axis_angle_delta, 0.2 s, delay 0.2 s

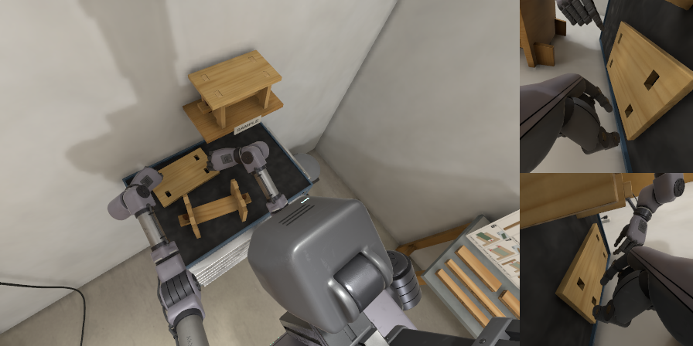R 685 -129 79, 65 8 -76, 4 99 14, 21, tips 15 21 124, 23 71 126, 5 44 74, -11 40 66, -27 38 59. L 757 119 66, 65 2 -76, -16 98 -12, 21, tips 15 -22 124, 23 -71 126, 5 -44 74, -11 -40 66, -27 -38 59. Base. Camera 211 99 1001, 32 -35 -88, -57 -81 11

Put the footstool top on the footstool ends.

right position: 1.3 0.7 -3.6; rotation: -0.73 -0.63 -0.27 2.8; gripper: 2.1; thumb: 0.0 0.0 0.0; index: 0.0 0.0 0.0; middle: 0.0 0.0 0.0; ring: 0.0 0.0 0.0; little: 0.0 0.0 0.0
left position: 0.6 0.1 -2.3; rotation: 0.33 -0.85 0.42 3.1; gripper: 2.1; thumb: 0.0 0.0 0.0; index: 0.0 0.0 0.0; middle: 0.0 0.0 0.0; ring: 0.0 0.0 0.0; little: 0.0 0.0 -0.1
base: 0.0 0.0 0.0
